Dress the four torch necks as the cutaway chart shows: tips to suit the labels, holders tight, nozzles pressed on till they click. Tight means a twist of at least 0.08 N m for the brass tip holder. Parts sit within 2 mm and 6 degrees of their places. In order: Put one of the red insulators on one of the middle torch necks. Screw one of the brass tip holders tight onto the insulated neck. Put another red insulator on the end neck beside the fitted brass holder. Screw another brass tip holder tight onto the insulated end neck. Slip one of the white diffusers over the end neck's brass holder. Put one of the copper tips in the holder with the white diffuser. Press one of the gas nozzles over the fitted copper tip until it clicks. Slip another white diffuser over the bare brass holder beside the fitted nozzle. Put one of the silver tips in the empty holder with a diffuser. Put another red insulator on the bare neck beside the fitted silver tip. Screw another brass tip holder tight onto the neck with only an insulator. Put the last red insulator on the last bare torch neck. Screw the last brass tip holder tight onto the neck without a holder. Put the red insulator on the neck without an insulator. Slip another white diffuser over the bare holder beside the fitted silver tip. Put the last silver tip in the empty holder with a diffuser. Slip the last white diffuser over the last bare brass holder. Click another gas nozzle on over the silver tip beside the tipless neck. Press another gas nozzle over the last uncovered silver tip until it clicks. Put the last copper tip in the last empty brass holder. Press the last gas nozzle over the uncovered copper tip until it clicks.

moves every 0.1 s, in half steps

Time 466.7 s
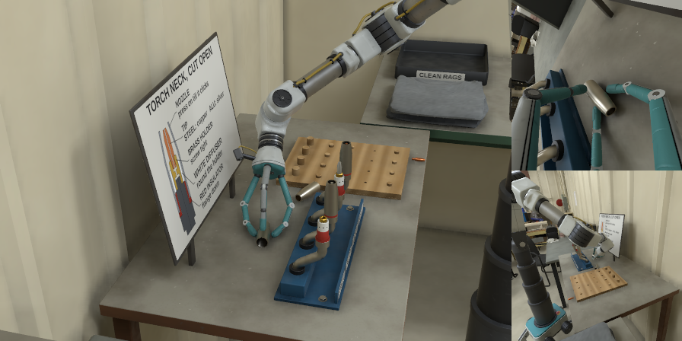C529 R495718567491558419507582557033t500476698i520511698m481511698e575634664

R504500498t500499502i502501502m497501502
Rt500494503i502503502m498503502
Rt500501500i493498498m507498498
Rt500513496i483491494m517491494
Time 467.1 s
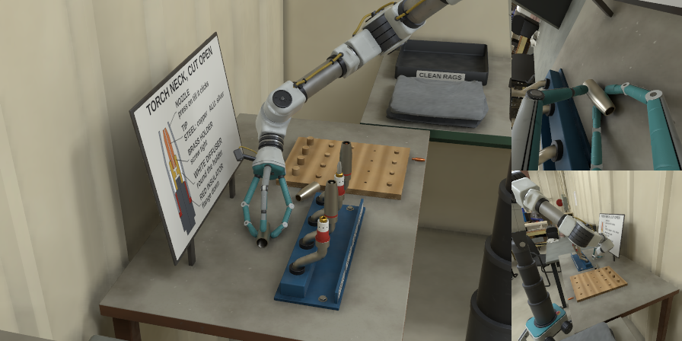C529 R495718567491558419507582557030t500478699i518511699m482511699e575634664

R502492499t500516495i480488493m521488493
R502486499i481489493
R502478499m519490493
R502470499i481491493
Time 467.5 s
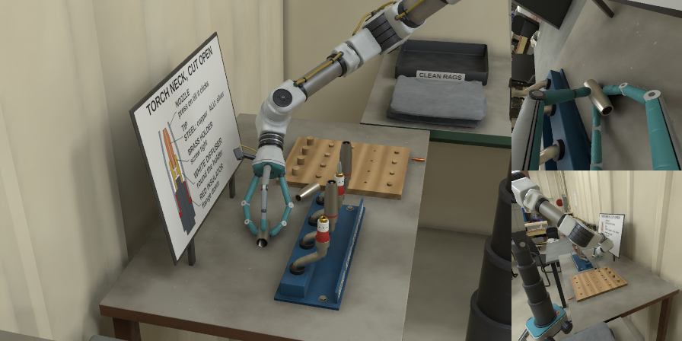C529 R495717567491558419507582557023t500483698i517508698m484509698e575634664

R502462499t500511497i480491493
R502456499m519490493
R504450498
R503450496
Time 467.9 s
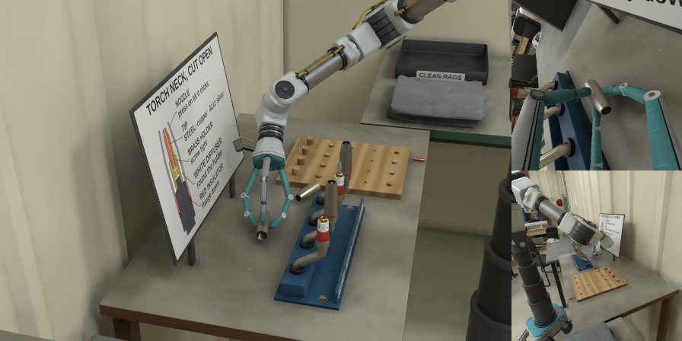C529 R495711567491558419507582558023t500483698i517509698m484509699e575631667

R504462498
hold
Rt500510497i480491493m520491493
hold
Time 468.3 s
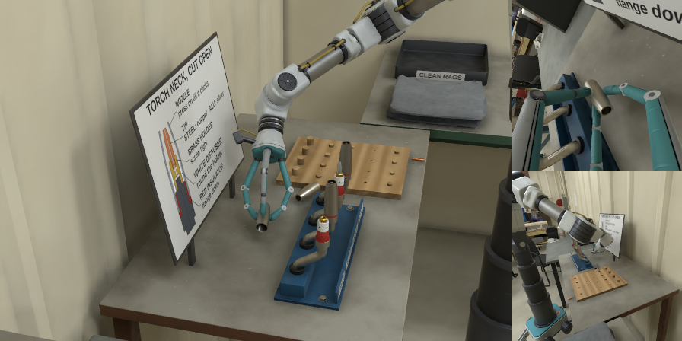C529 R495707567491558419507582557023t500483698i517509698m484509699e575629669

hold
R503496496516498505500
R504494494532494511500
R504492489544492516500
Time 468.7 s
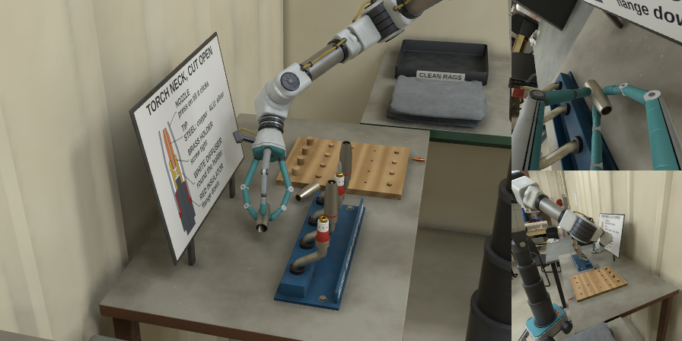C529 R495707567491563423505578563023t500483698i517509698m484509699e574627670

R504490487549492518500i479492493m520491492
R504490487551492517500
R504490487552492514500
R502492486552490514500e462504470
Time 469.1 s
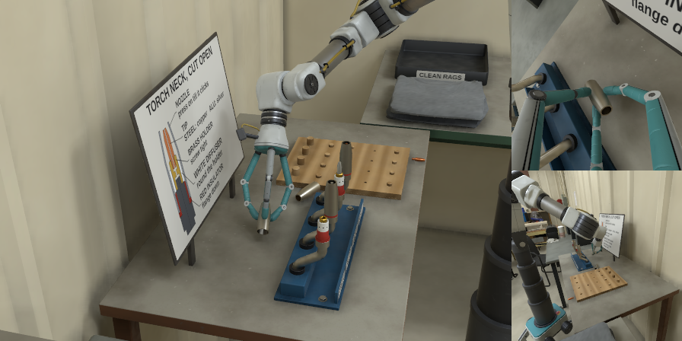C529 R495707566488580442495558581023t500483698i516510698m484509698e570625668

R502494486552490514500m521492492
R502494486553488512500
R502494486555488511500
R502494486554488509500
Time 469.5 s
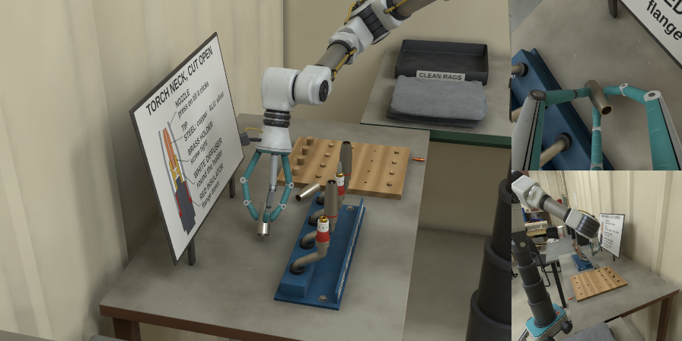C529 R495708566486593465487533594023t500483698i516510698m484509698e563627661

R502496486553486507500
R502496486554486504500
R502498486555486504500
R502498486555486502500e443506408
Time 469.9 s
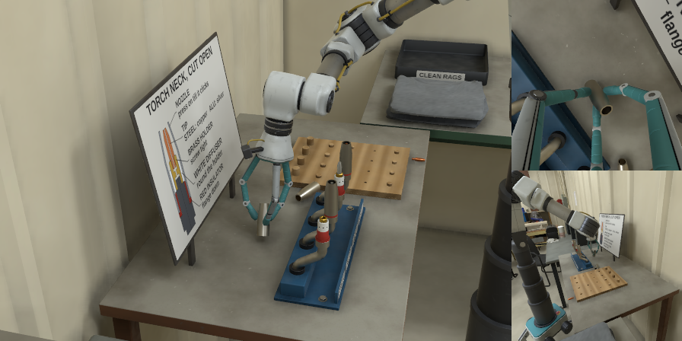C529 R495708566484598488480508598023t500483698i516510698m484509698e555630649

R502498486555486502500t500509497i478492492m522492492e445504404
R502498486554486500500e448500401
R504500485555486497500
R501500484554486495500
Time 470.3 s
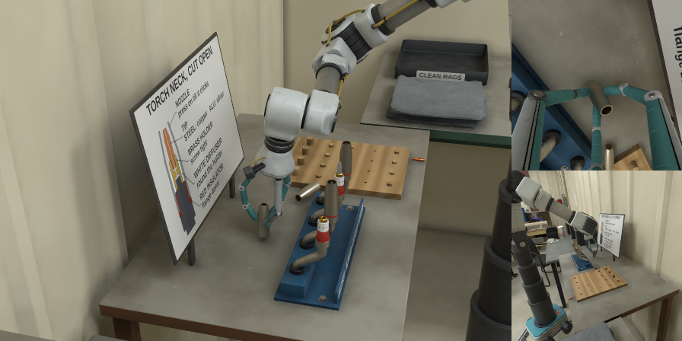C529 R495709566484597519471477593023t500483697i516510698m484510698e546631633

R502500486551486495500
R502498490538490496500
hold
R504496498
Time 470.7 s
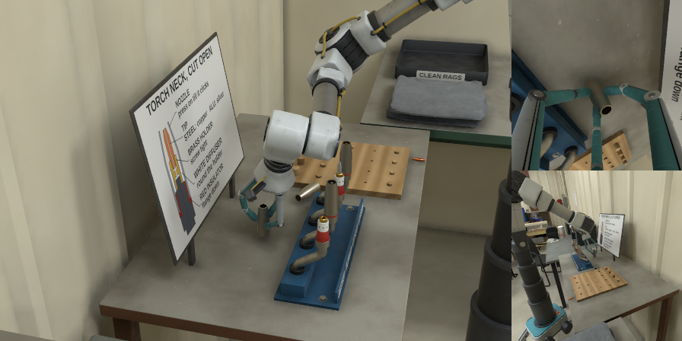C529 R495709565485590540465457583023t500483697i516510698m484510698e542631620

hold
hold
Rt500508498i477493492
hold
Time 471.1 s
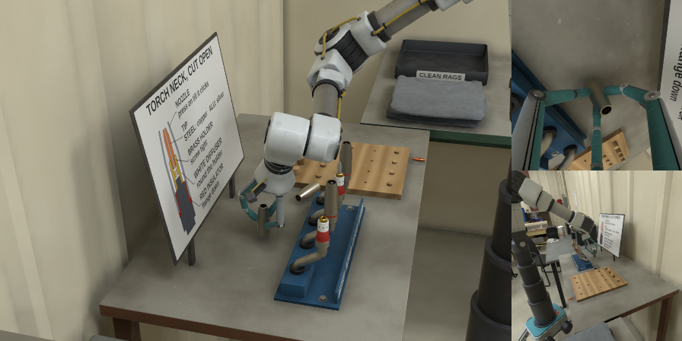C529 R495709565485590541465456583023t500483698i516510698m484510698e542631619

R502502499
R502506499m523493491
R502510499
R501510497
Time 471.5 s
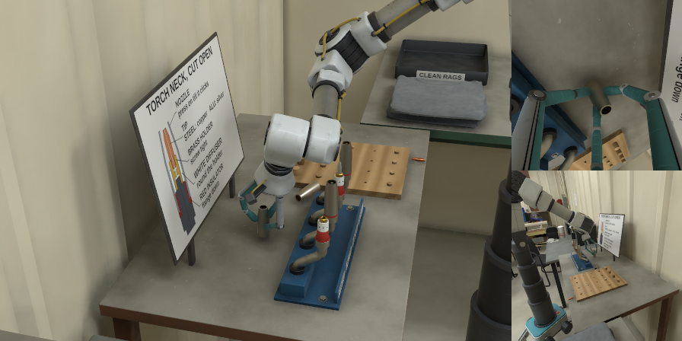C529 R495710565485590541465456583023t500483698i516510698m484510698e542632619

R503508496
R504508498
R504506498
R502506499
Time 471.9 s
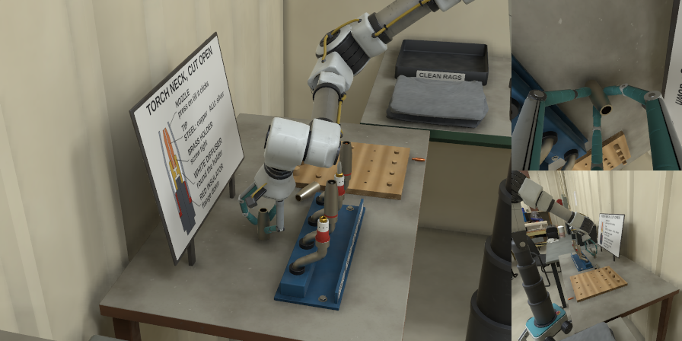C529 R495712565485590541465456583023t500483698i516510698m484510698e543632618

hold
R502504499t500507498
R504504498m522493492
R502496499
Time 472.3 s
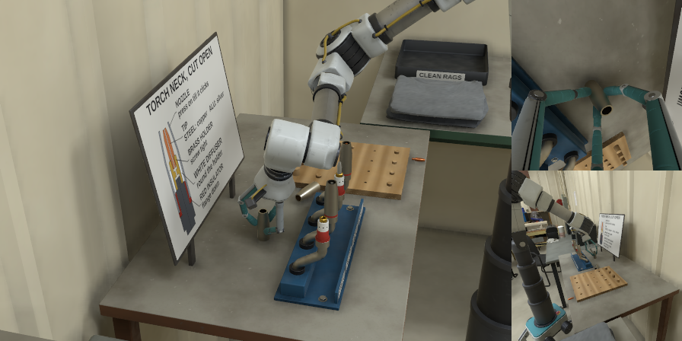C529 R495713565484590541465456583023t500483698i516510698m484510698e543633618

R504496498
hold
Rm523492491
hold
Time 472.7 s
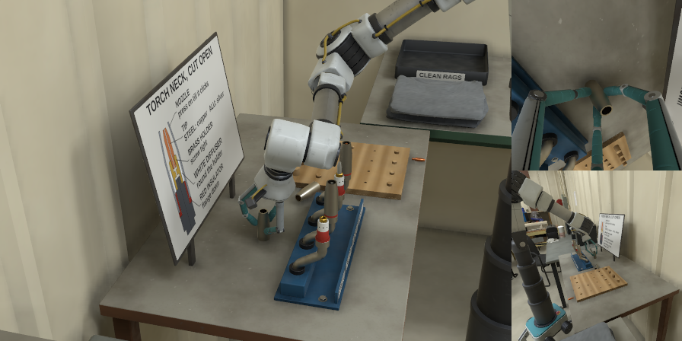C529 R495712565484590541465456583023t500483698i516510698m484510698e543633618

hold
Ri478493493m522493492
Rt500503499i489497497m511496497
Rt500499500i500500501m500500501
Ri501500500m499500500
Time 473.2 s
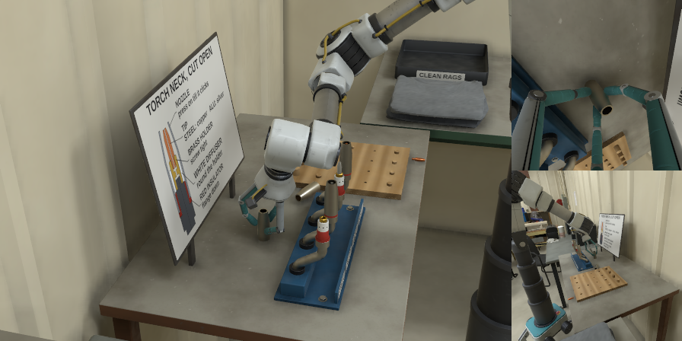C529 R495712565484590541465456583025t500483698i517511699m483510699e543633618

Rt500498500i501501499m499501499
Rt500498500i501501499m499501499
Rt500497500i502502500m498502500
Rt500497500m498502500
Rt500496500i502501500m497501500
Rt500496501i502501500
Rt500496502i502500501m498500501
Ri502500501m498501501
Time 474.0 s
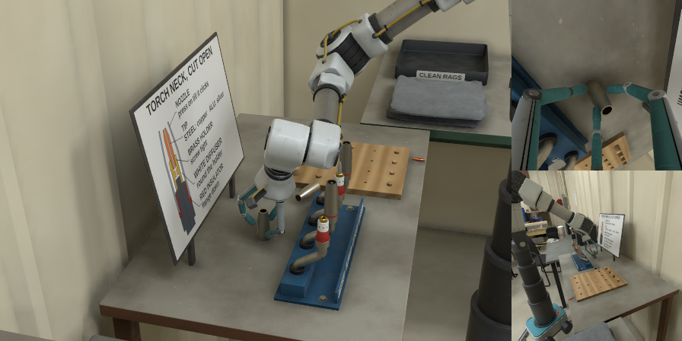C529 R495712565485590541465456583038t500475699i522513699m478513699e543633618

hold
Ri501500500
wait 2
R501470497
R501442497
R501410497
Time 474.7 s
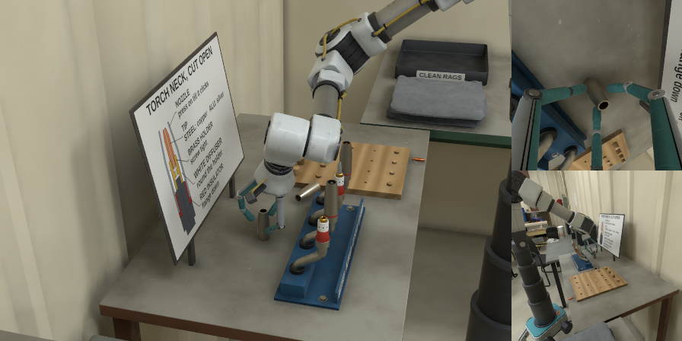C529 R495708565484590541465456583040t500474700i523513699m477514699e542632619

R503398501500494496500e479464520
R501412502497464481500e472448534
R502440504496428464500e464424549
R500464504493400454500e469420558
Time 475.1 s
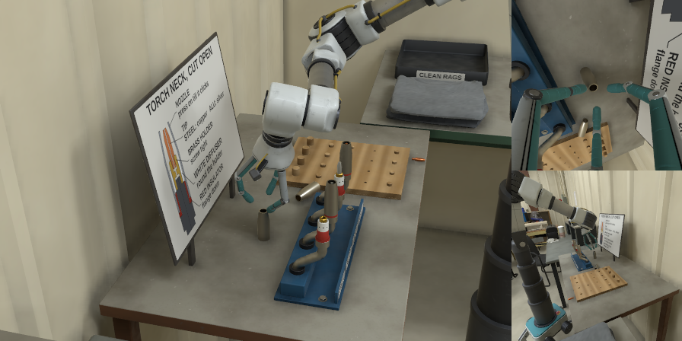C529 R495695565486592536443462573040t500474700i523513699m477514699e538625623

R501476506491386451500e478426563
R502482508487380453500e489438564
R502482508485378456500
R500482509482376460500
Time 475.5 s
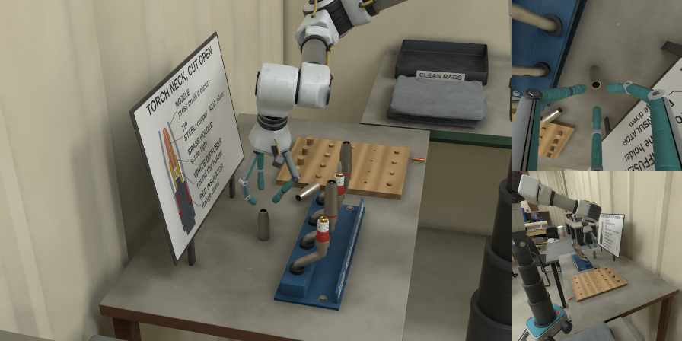C529 R495693566491597522404485523040t500474700i523513699m477514699e536614633

R499484507482374464500
R499484507480372470500
R497488508479374477500
R497500508480390483500
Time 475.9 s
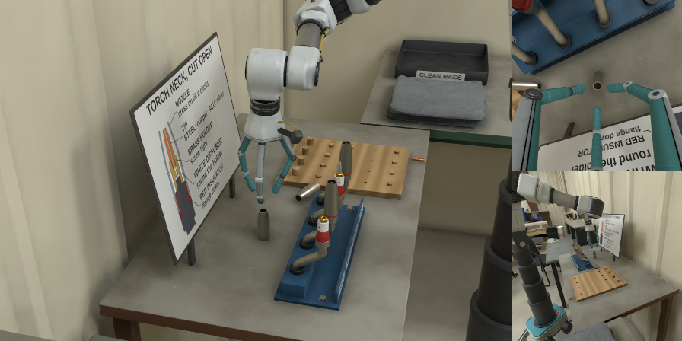C529 R495692566497600508410500457040t500474700i523513699m477514699e537608641

R499516507483410488500
R501534506487440493500
R502544504
R503536501
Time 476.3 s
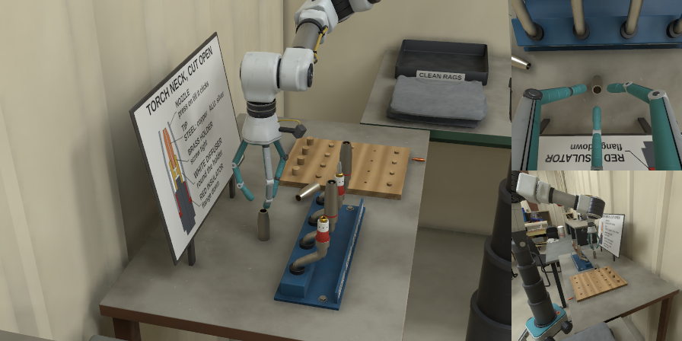C529 R494697567500600500428500431040t500474700i523513699m477514699e539608645

hold
hold
hold
hold
hold
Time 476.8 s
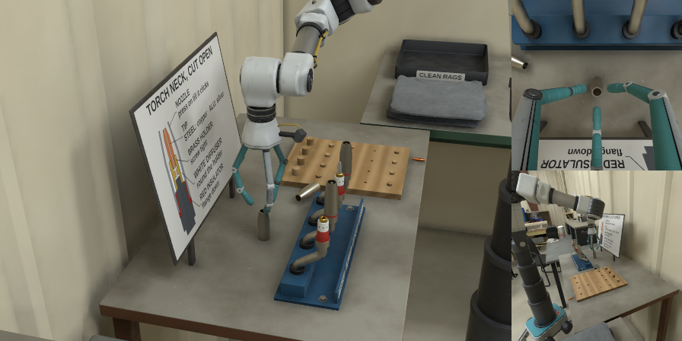C529 R494699567500600500429500430040t500474700i523513699m477514699e539609645

R502518499
R502538499
R502554499
R502556499t500502500i498499500m502499500
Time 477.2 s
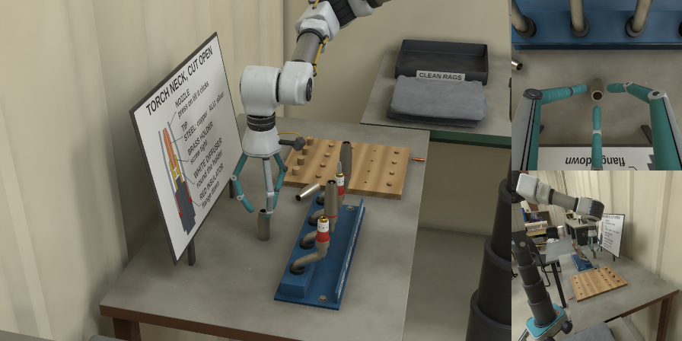C529 R494705567500600500429500430040t500474700i523513699m477514699e540611644

R504548498t500505499i495497499m505497499
R504540498t500501500i498499500m502499500
R502526499
R502514499
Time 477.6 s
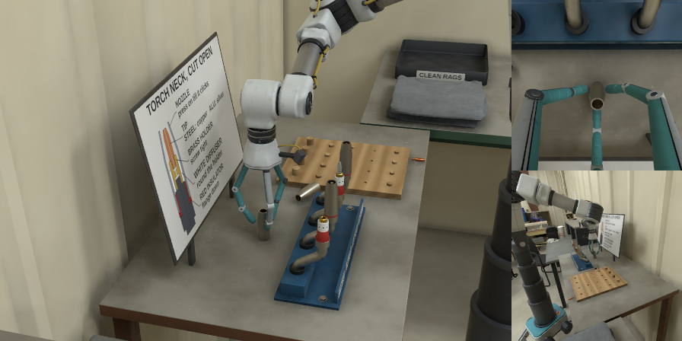C529 R494711567500600500429500430035t500475700i521512699m480512699e540615643

Rm499500500
Rt500503500i498499500m502498500
Rt500505500i496498500m504497500
Rt500505500i496498500
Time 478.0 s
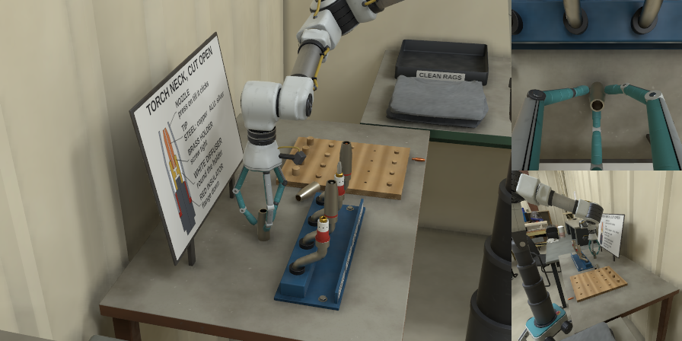C529 R494711567500600500429500430028t500479700i518510699m482510699e540615643

Rt500505500i496498500m504498500
Rt500505500i496498500m504498500
Rt500501500i499500500m501500500
Rt500506498i492495497m508495497
Rt500513495i484490493m516491493
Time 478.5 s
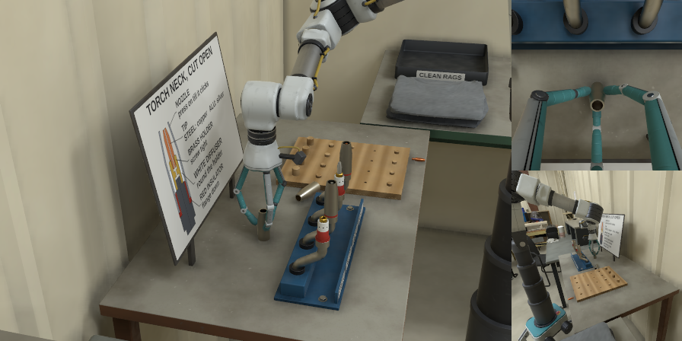C529 R494711567500600500429500430023t500483700i516509699m484509699e540615643

R502496499t500517494i478487491m521488491
R502486499i479488492
R502472499
R502458499
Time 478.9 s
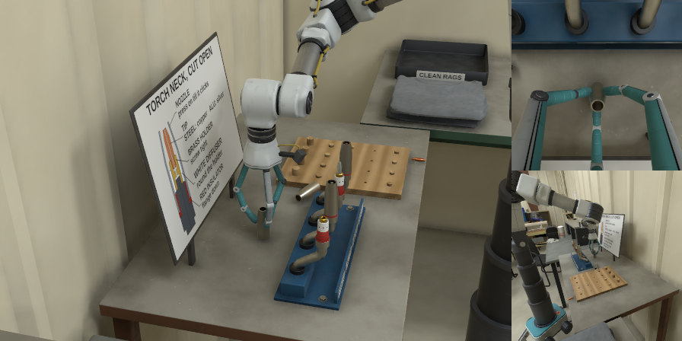C529 R494710567500600500429500430022t500484699i515510699m485509699e540615643

R504448498t500515495
R504440498
R503438496
R501452497
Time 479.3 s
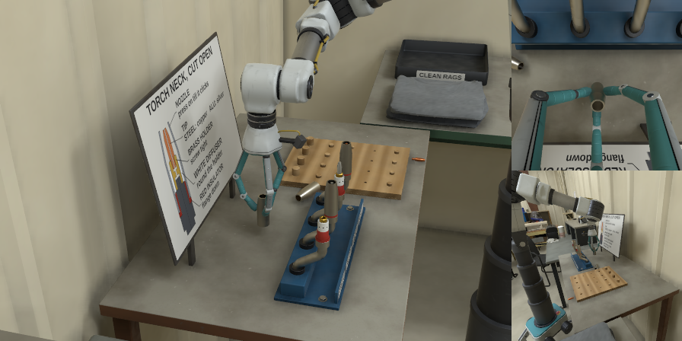C529 R494701567499600500429500430022t500484699i515510699m485509699e540611645

hold
hold
hold
hold
hold
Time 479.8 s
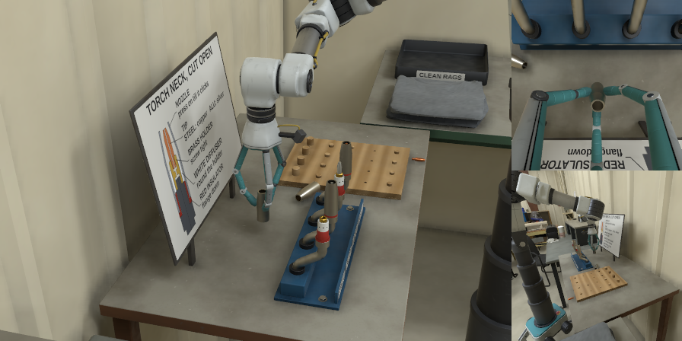C529 R494699567500600500429500430022t500484699i515510699m485509699e539610645

R516478492500494500500
R533458486500486500500
R558436478500478500500e497474517
R580424473500472500500e499470521
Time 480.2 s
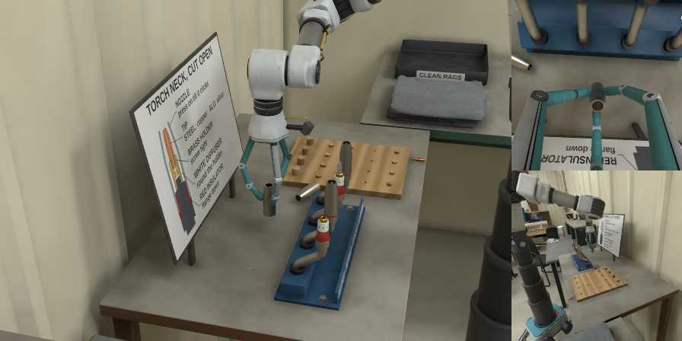C529 R499693565499600500434500425022t500484699i515510699m485509699e539609646

R597418471500470500500e499470521
R607416469500466500500e499472516
R612416469499466498500
R612414469499464498500
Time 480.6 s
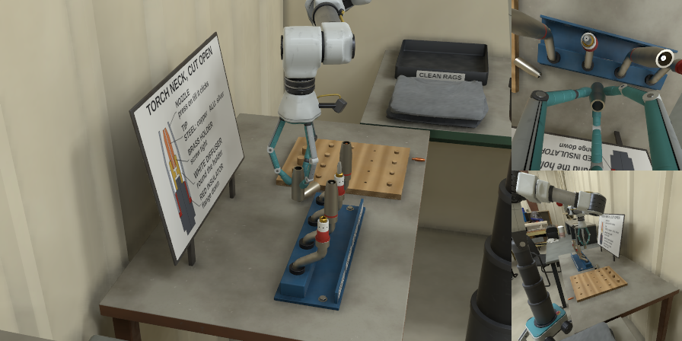C529 R513682560499600499446499416022t500484699i515510699m485509699e539604649

R611414471499466498500
R606414478502466499500
R588418492502470499500i480487492m521489492
R568424506502474499500
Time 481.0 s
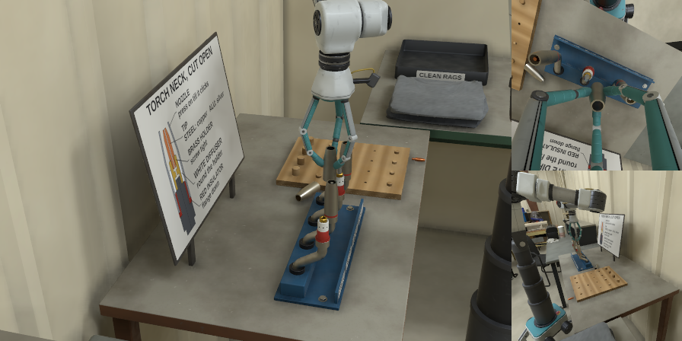C529 R531667557499600499464499407022t500484699i515509699m485509699e537600648

R541434524499478498500
R521448537499484498500
R510478533
R508508521
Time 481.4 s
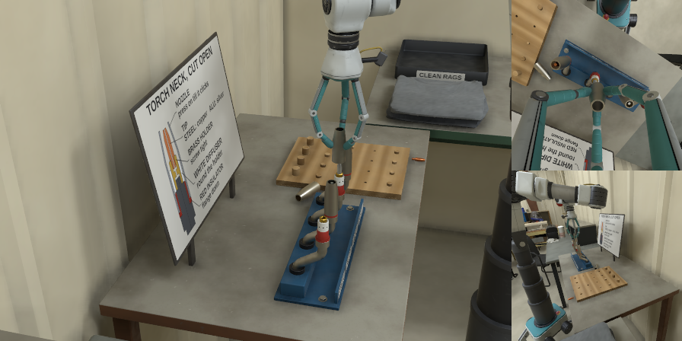C529 R534660562500600498472498404022t500484699i515509699m485509699e539596653

R509532509502498499500
R507540501
R504530498
hold
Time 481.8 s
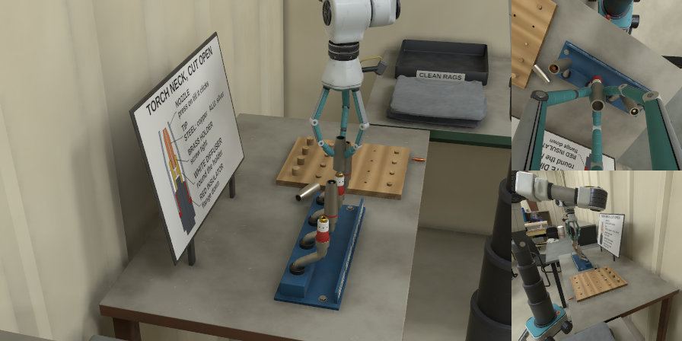C529 R535666563500600499473499404022t500484699i515509699m485509699e540598654

hold
hold
hold
Rt500519493i475485489m526486489
R504500498t500530487i461477479m540478479
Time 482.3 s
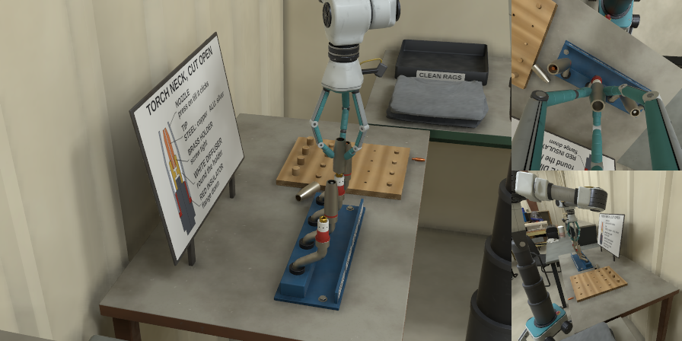C529 R535667563500600499473499404021t500484699i515509699m485509699e540599654

R502504499t500536483i454473473m546474473
R502508499i454472472
R502510499498500501500m546473472
R504510498t500533485i453471472
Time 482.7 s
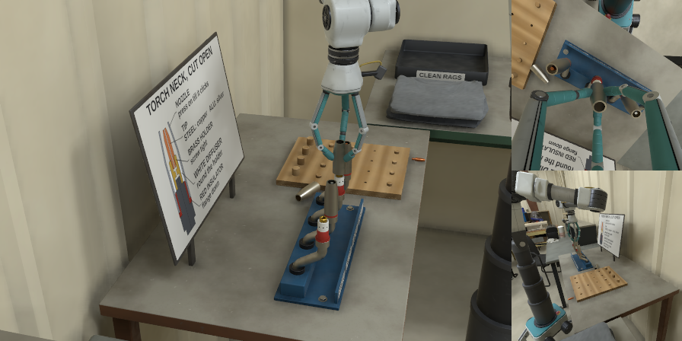C529 R535668563500600499473499404020t500486698i515510699m486510699e541600654

R504512498
R504512498
R502512499
R502512499
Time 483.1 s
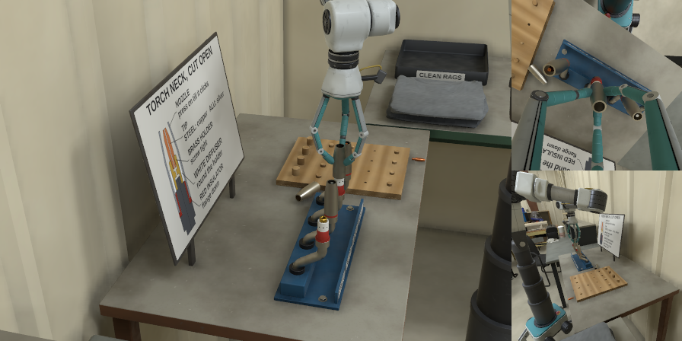C529 R535670563500600498473498404020t500486698i515510699m486510699e542601655

R504512498
R504512498
R504512498
R502512499e503496505
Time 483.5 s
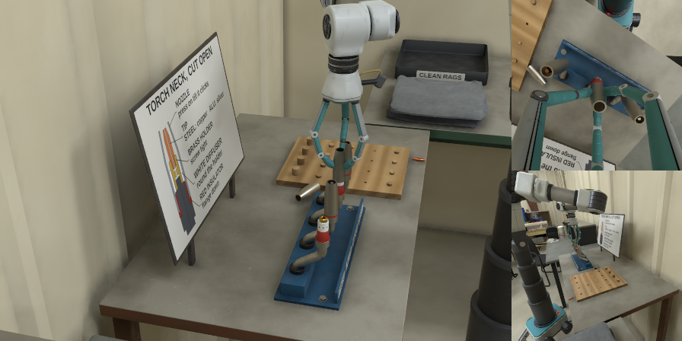C529 R535673563500600498473498404020t500486698i515510699m486510699e542602655

R502512499e503496505
R502510499i453472471e504500503
R504512498e505504506
R504512498
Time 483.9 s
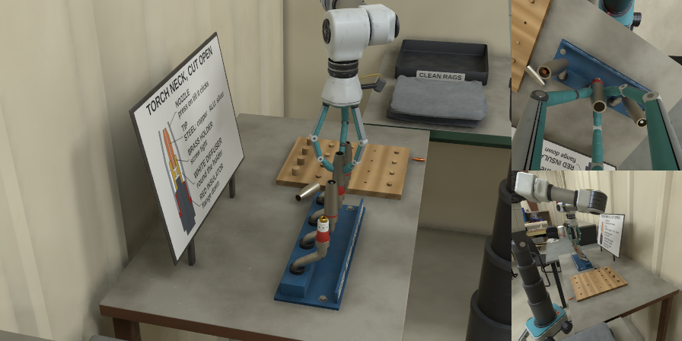C529 R535675563500600498473498404020t500486698i515510699m486510699e542602655

R504512498
R502512499
R502514499
R502516499
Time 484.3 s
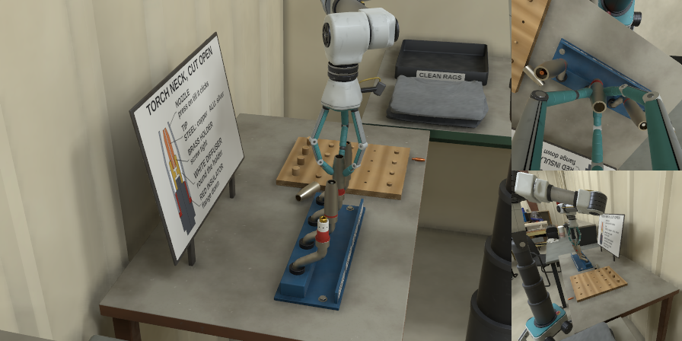C529 R535677563500600498473498404020t500486698i515510699m485510699e542603655

R504516498
R504514498
R504516500
R504520500
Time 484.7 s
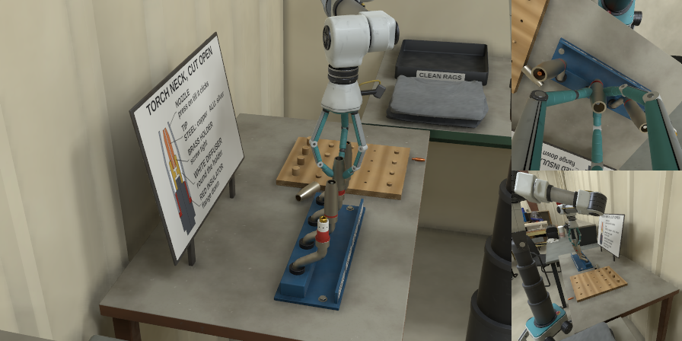C529 R535678563499600498473498404020t500486697i515510698m485509698e543604655

R504522500t500533486i454473472m547473472
R504524500
R504522498
R504518498
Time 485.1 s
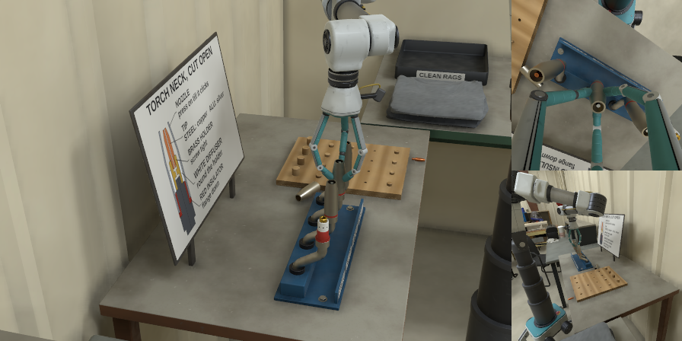C529 R535680563499600498473498404020t500485698i514509698m485509698e543605655

R504516498
R504516498502500499500
Rt500536484i455473474m545474474
R501498497500500500500
R502498499
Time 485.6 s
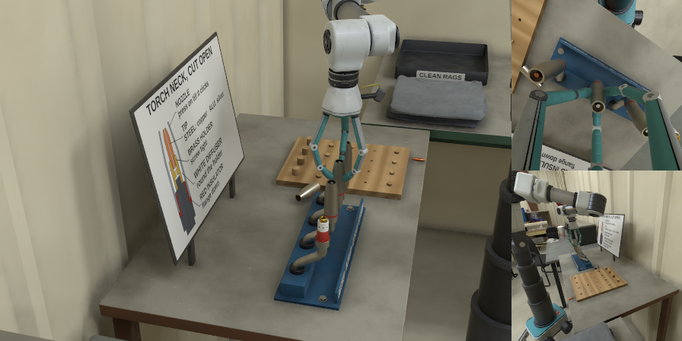C529 R535680563499600498473498404020t500485698i515509698m485508698e543605655

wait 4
R502498499
hold
hold
hold
